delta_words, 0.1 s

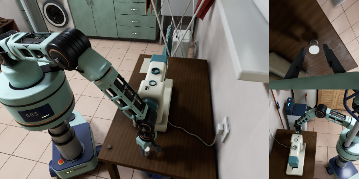R 16 794 428, -1 100 0, -69 0 -72, 48. Camera 829, -4 68 73, 100 5 0

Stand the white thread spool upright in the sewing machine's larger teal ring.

R down 18 tipaway 0
